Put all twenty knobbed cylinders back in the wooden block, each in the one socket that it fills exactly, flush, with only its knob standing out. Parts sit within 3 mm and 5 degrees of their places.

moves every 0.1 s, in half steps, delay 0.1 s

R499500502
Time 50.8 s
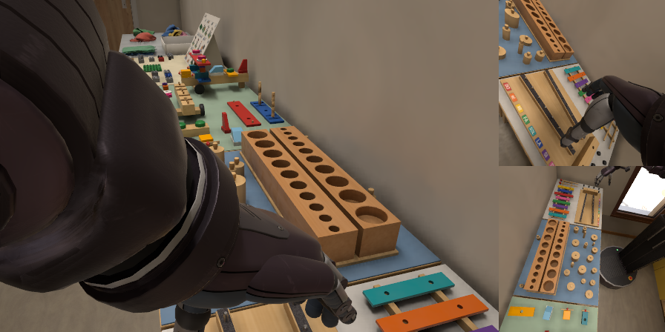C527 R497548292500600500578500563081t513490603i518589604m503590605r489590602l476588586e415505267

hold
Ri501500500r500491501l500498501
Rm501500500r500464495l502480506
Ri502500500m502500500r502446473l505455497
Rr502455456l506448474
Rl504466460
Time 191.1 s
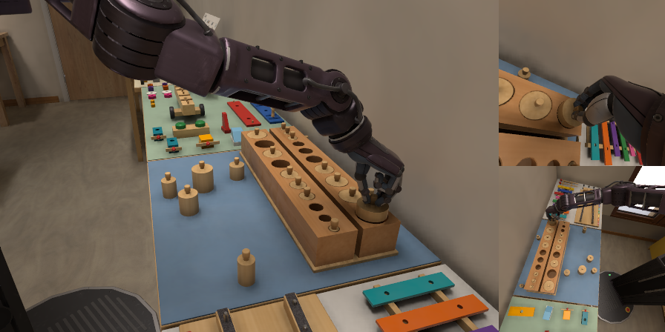C527 R548579382501600499600499494005t513529605i520547606m506546606r492536548l481534544e465511363

R499508502
R498510504m499493496l501500500
R495512504t500508498
R499494502t500509497i499496498r500500499
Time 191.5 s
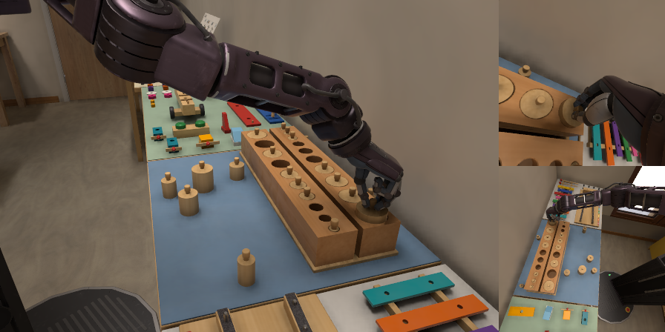C527 R548581382501600499600499494005t513529605i520547605m505545606r492536548l482534544e465512364

Rl500501499
hold
hold
hold
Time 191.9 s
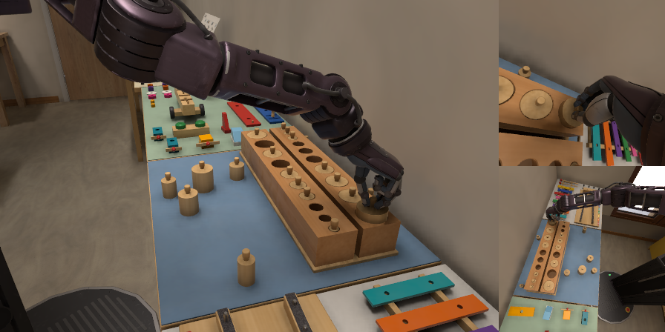C527 R548580382501600499600499494005t513529605i520547605m505545605r492536548l482535543e465512364

hold
R497498501503500499500
R497500501508500502500
R497504501510500503500
R499506502
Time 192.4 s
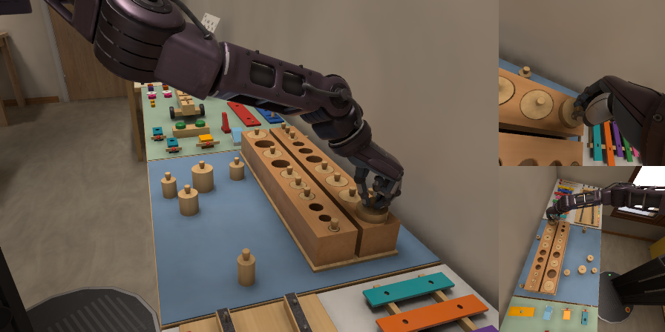C527 R548580382501600501600499494005t513529605i520547605m505545605r492536548l482535543e465512363

R497508501
R497508501t499509497
R497508501
R497508501r500500499
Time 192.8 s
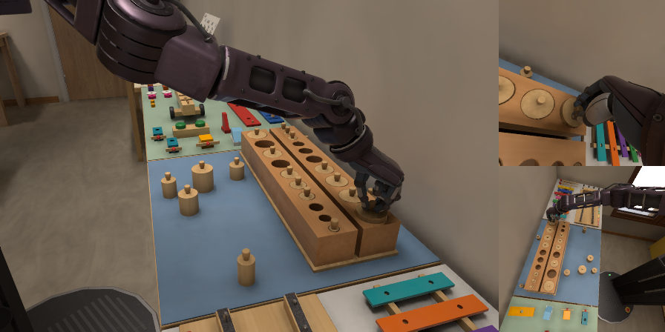C527 R548582382500600504600500494005t513529605i520547605m505545605r492536548l482535543e465512364

R498508504
R498508504
R497506501
hold
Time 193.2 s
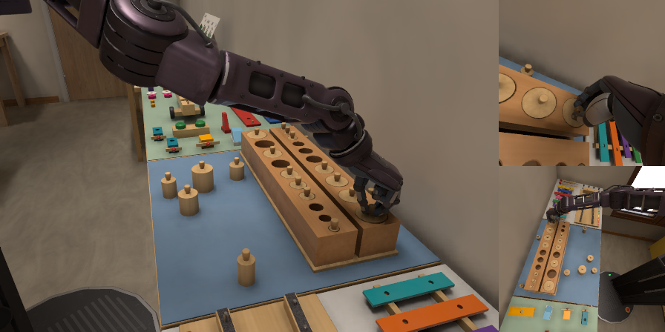C527 R548584382500600504600500494005t512528604i520547605m505545605r492536547l482535543e465514366

hold
Rt500505499i500498500m500497499
R497500501500498500500t500499500i500499500m500499500
R497498501t500498500i500502500m500502500
R497494501t500496500i500504500m500504500
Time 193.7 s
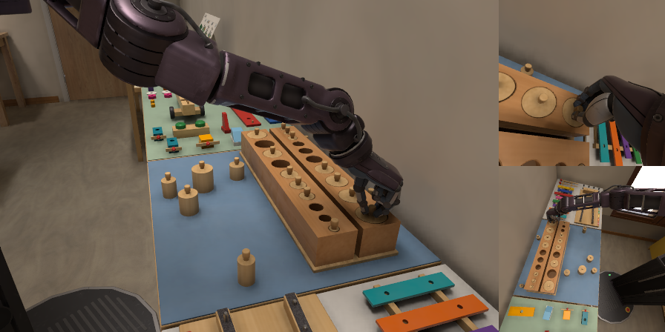C527 R548584382500600504600500495006t513527605i520547605m505545605r492536547l482535543e465514366

R496476503t500490500i500511500m500514500r500500501l500500501
R491458500500498500500t500492500i500511500m500515500r500497503l500498504
R468456488498492499500t500496500i500508500m500510500r500498505l500499503
R443464475498486499500i500503500m500503500r500499503l501498504
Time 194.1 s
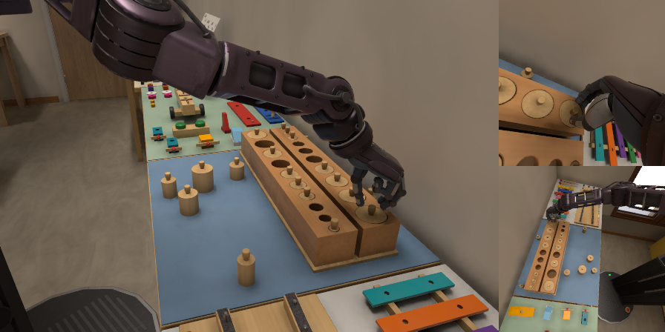C527 R547579382500600503600500496026t513519605i520557605m505558605r492534549l482534545e464511362

R420480468498480499500r500500502l501499503
R408494469500478500500r500501503l501499503e452448426
R397504468499476502500e440466433
R394508462499474502500r500501503e431476438
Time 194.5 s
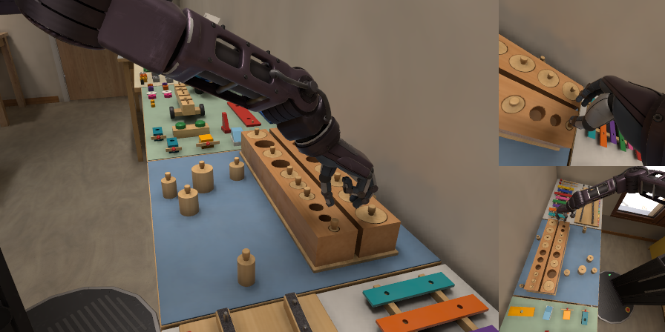C527 R531576376501600502600499509027t513520605i520559605m505559605r492534553l482533549e457500347

R391514458497472501500r500500502l500500501e423480443
R390516455497472501500e415490450
R395518460497474501500e413496460
R398522462498476499500e419500470
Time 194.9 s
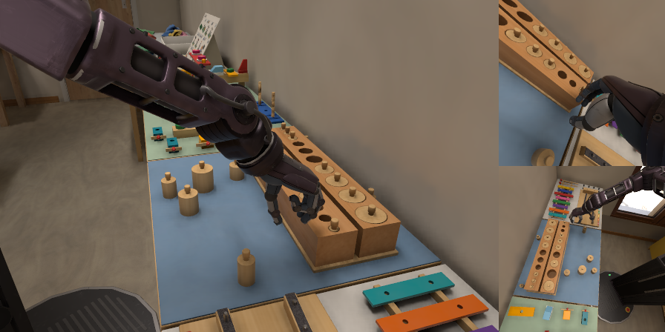C527 R509578367500600501596500529027t513520605i520559605m505559605r492534555l482533550e441496335

R421524471498482499500e445496481
R446526482499488502500e475498492
R472520493499492502500e492502498
R490510497
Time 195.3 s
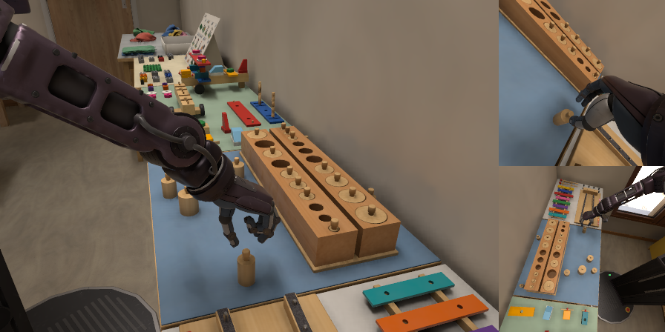C527 R495583361500600500592500540027t513520605i520559605m505559605r492534555l482533550e428496330

hold
hold
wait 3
R502500505
hold
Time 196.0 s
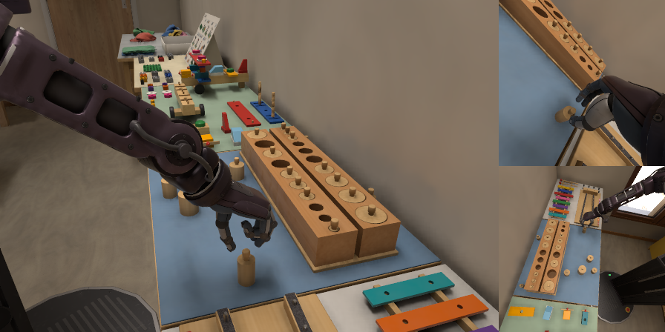C527 R494584361500600500591500540027t513520605i520559605m505559605r492534555l482533550e427497330

hold
hold
R502506505
R505514507
R506520505
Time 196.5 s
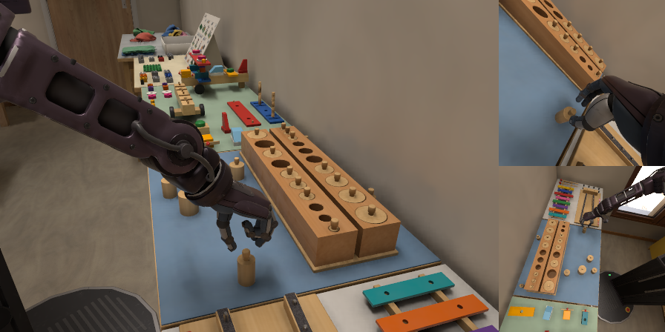C527 R495585361500600500591500540027t513520605i520559605m505559605r492534555l482533550e428497330

R503522504
R499520502
R497516501
R499510502
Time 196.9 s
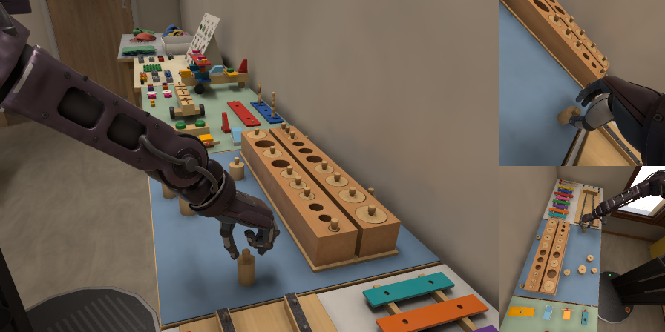C527 R495589362500600500591500541027t513520605i520559605m505559605r492534555l482533550e429500332

hold
hold
hold
Rt500506500i500495500m501495500
R498498504
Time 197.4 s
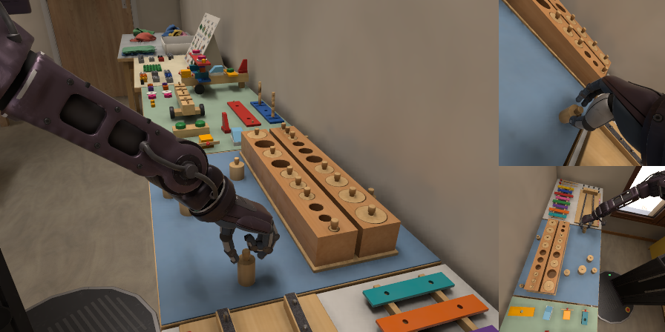C527 R495590361500600500591500540027t513520605i520559605m505559605r492534555l482533550e430501332

Ri500495500m500495500
Rt500505500i500495500m500495500
Rt500505500i500495500m500495500
Rt500505500i500495500m500495500
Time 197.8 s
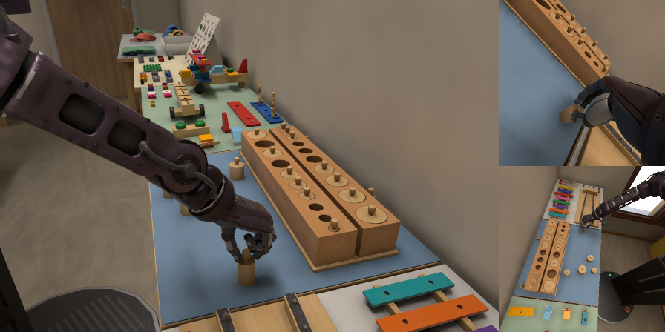C527 R495590361500600500591500540013t513527605i520552605m505553605r492534555l482533550e429501332

Ri500494500m500495500
Rt500500499i500499500m500495500
Rt500504499i499498499m500499499
Rt500510497i499497498m500498498r500500499l500500499
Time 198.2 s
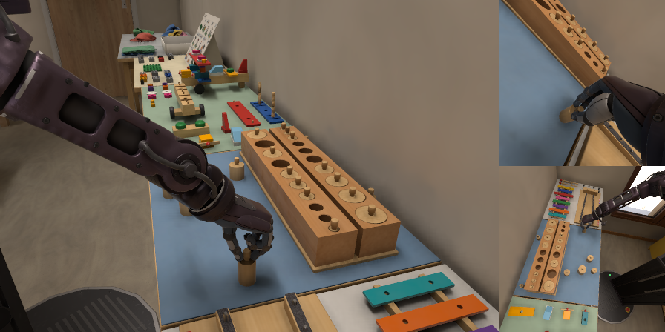C527 R495590362500600500591500540008t513527605i520548606m506548606r492534555l482533550e429501332

Rt500509498i499498499r500500497l500500498
Rt500506499
Rm499496499l501500498
Rt500506498r500500498l501500498
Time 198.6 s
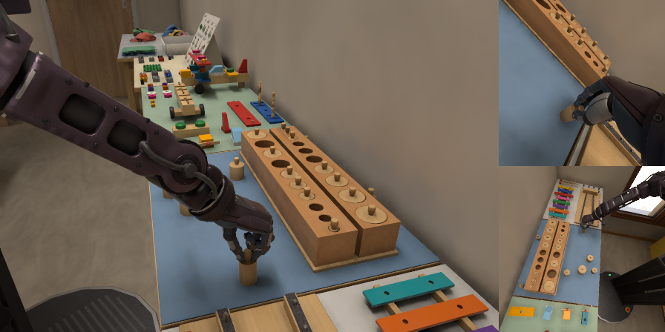C527 R495590361500600500591500540006t513530605i519548605m506550605r492534553l482533548e429501332

Ri500498499r500500498
R501496503m500496498l500500498
R502478505r499501498l500501499
R503460515l500501499
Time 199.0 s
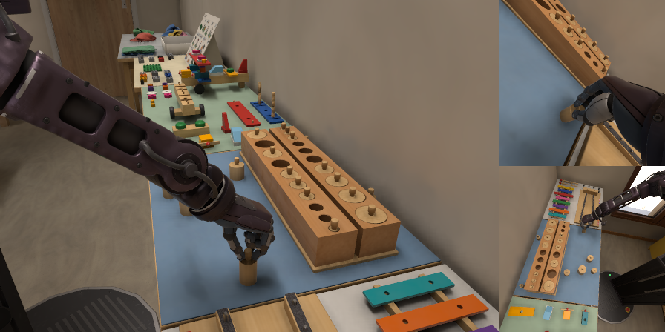C527 R495590362500600500591500540006t513530604i520547605m505549605r492534551l483533546e429501332

R510446539l500501499
R519438568t500507498i500498500e478534509
R527442588r500500499l500501499e487554520
R532450601
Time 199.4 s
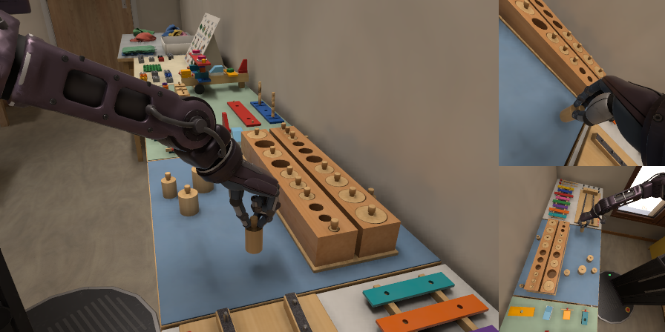C527 R498579371500600500592500540005t513530604i520547605m505549605r491535549l482534545e426502332

R533460607m500495498
R535468608t500507498i499497499r500501499l500500499
R534472609
R533472611
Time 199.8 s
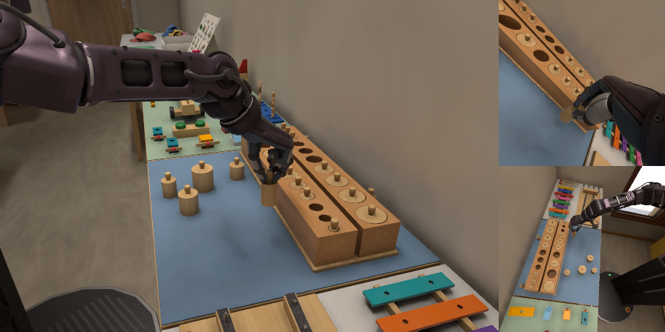C527 R505571392500600500592500540005t513530604i520547605m505549605r491535548l482535544e432512339

R533474611
R533478611
R533480611
R535482612e567522581
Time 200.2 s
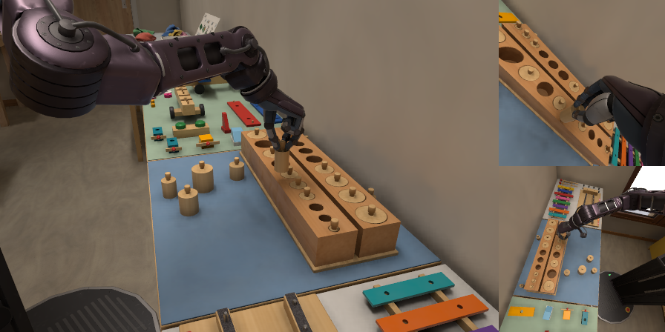C527 R512566414500600499592500540005t513530605i520546605m505549605r491536548l482535544e447518351

R536484610e558522588
R536486610
R532490613503500499500
R533496611
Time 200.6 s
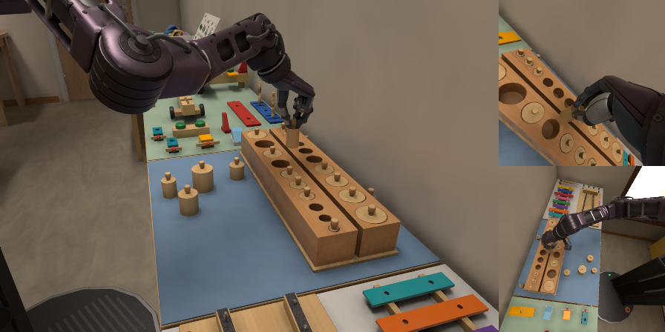C527 R520564437500600499592501540005t513530605i520546605m505549605r491536548l482535544e459523369

R531510606
R528524595
R517534565
R509534531
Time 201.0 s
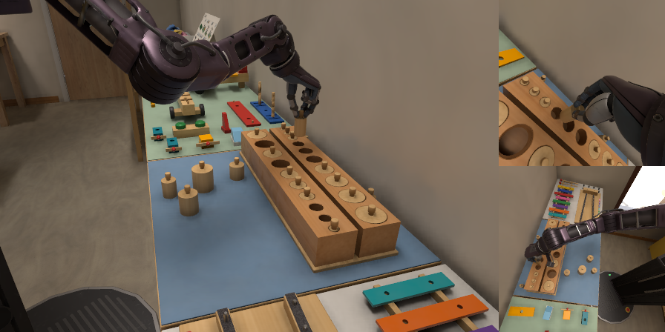C527 R526567457499600500592501540005t513530605i520546605m505549605r491536548l482535544e464527392

R501524507
R497508501
hold
hold
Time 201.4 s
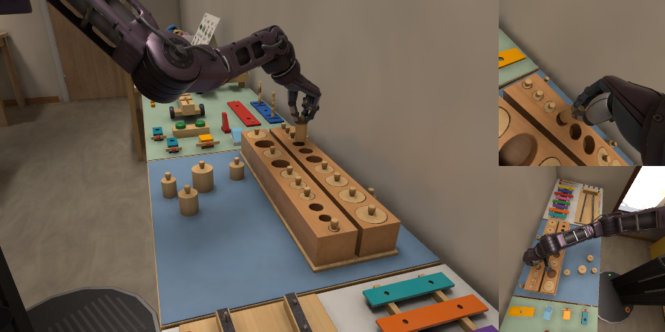C527 R527571460500600500592500540005t513530605i520546605m505549605r491536548l482535544e463528397

hold
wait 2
R497498496
hold
hold
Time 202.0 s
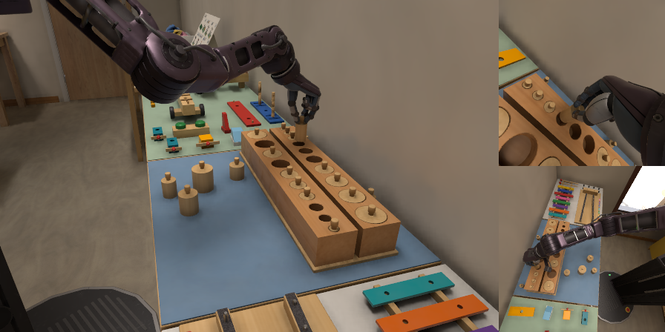C527 R526571459500600500592500540005t513530605i520546605m505549605r491536548l482535544e463528396

hold
R496500498
R492502498499500497500
R490504497
R490506497501500498500
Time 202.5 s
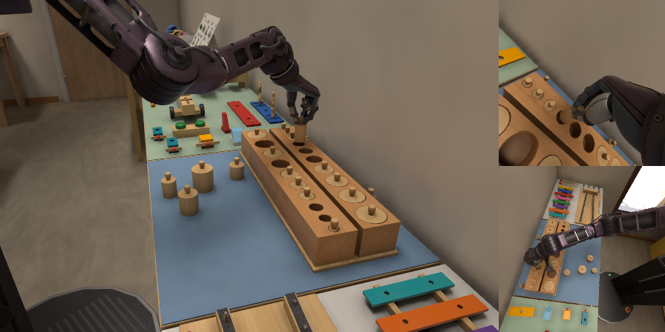C527 R526571459501600500592499540005t513530605i520546605m505549605r491536548l482535544e463529395

R494508499
R497510501
R499510502
R499510502
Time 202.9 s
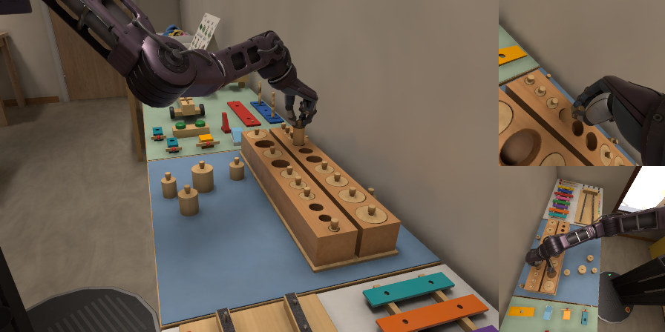C527 R525573459501600501592499540005t513530605i520546605m505549605r491536548l482535544e462529395

R498510499
R498510499
R497510501
R497510501
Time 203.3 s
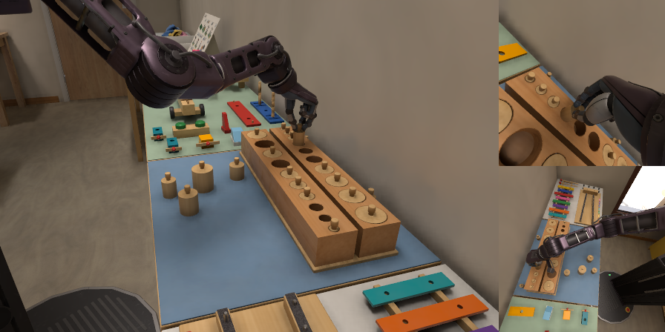C527 R525576458501600501592499540005t513530605i520546605m505549605r491536548l482535544e461530395

R497510501
R497510501
R497510501
R498510499
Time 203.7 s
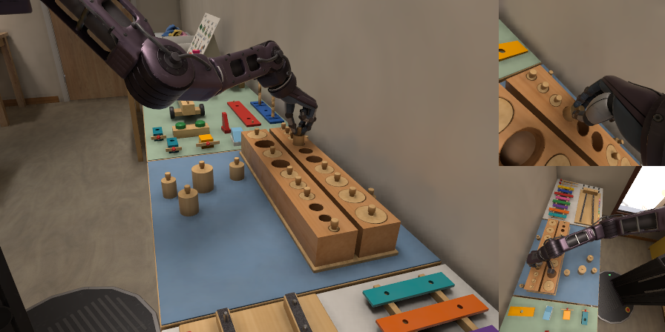C527 R525578459501600501592499540005t513530605i520546605m505549605r491536548l482535544e461530396

R498510499
R497510501
R497510501
R497510501
